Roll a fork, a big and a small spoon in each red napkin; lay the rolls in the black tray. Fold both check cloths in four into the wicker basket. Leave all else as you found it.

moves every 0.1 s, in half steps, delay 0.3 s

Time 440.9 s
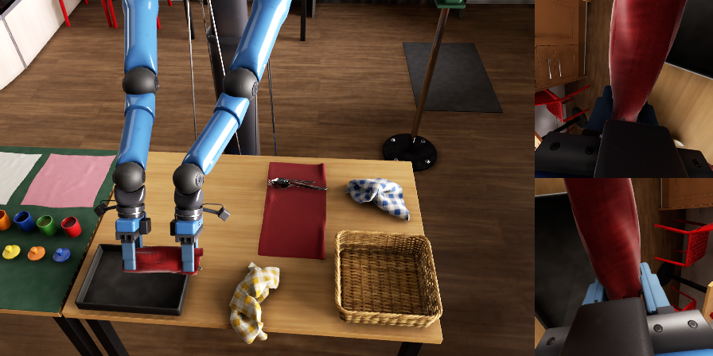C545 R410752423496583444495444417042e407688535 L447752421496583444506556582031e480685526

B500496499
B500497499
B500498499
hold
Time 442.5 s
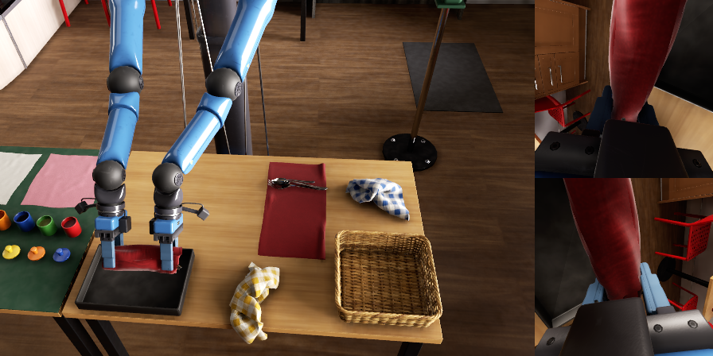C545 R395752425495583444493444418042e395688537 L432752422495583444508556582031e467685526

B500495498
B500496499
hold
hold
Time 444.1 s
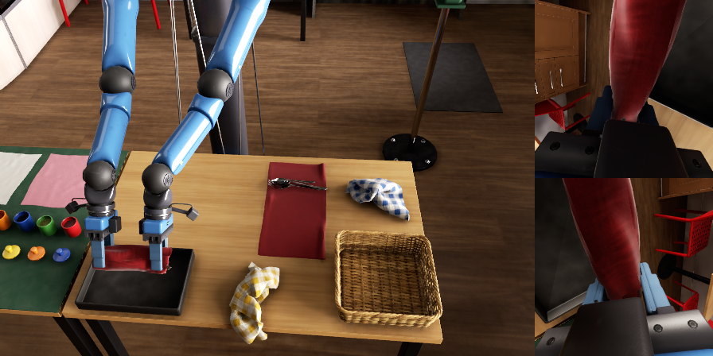C545 R390754426495583444493444418042e391692537 L427755423495583444508556582031e462689526

R500536500e500540500 L500536500e500540500
R500536502e500540500 L500536502e500540500
R500536502e500538500 L500536502e500538500
R500536500e500538500 L500534500e500538500
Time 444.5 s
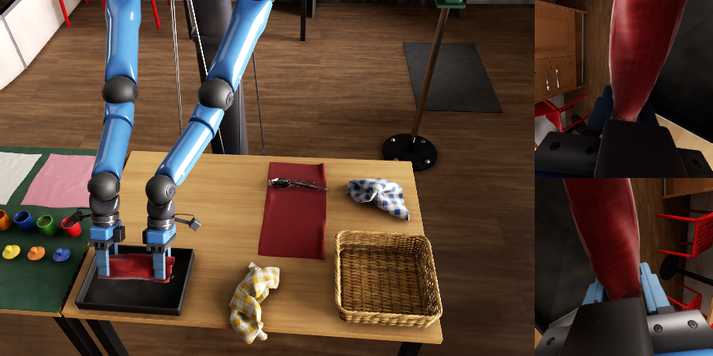C545 R390765426495583444492444418042e391700537 L427765422495583444508556582031e462697526

R500536500e500540500 L500536500e500540500
R500534500e500542500 L500536500e500542502
R500528500e500544502 L500528502e501548504
R500514502e499534504 L500514502e501538506
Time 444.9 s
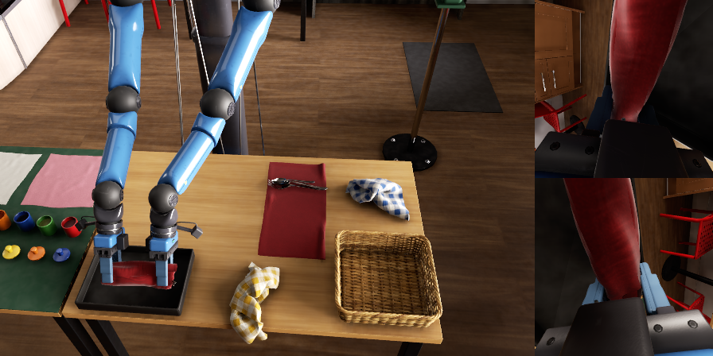C545 R390772426495583444492444418042e391707537 L427773422495583444508556582031e462703526

R500502502e500514502 Le500514502
hold
hold
hold
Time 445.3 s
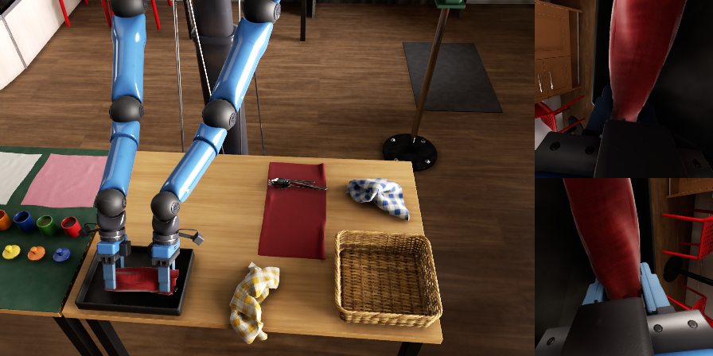C545 R390779426495583444493444418042e391716538 L427779422495583444508556582031e462713526

L500500500
R500502500 L500502500
R500506500 L500506500
R500510502 L500508502
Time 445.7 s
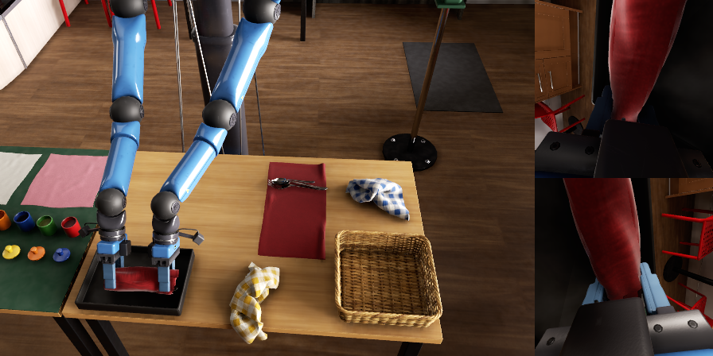C545 R390778426495583444493444418042e391715537 L427779422495583444508556582031e462712526

R500510502 L500508502
R500510500 L500508500
R500508500 L500508500
R500506500
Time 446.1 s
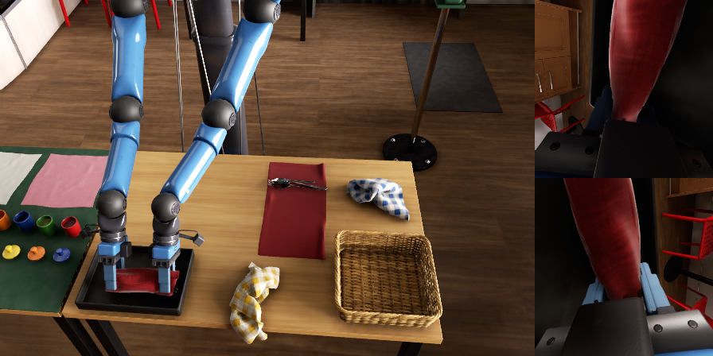C545 R390781426495583444492444418042e391714537 L427781422495583444508556582031e462711526

L500502502
R500502502
hold
hold
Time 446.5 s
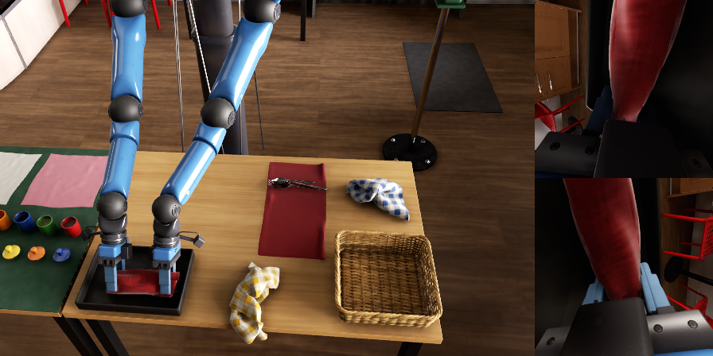C545 R390782426495583444492444418042e391713536 L427782422495583444508556582031e462710525

hold
hold
L498500500
hold
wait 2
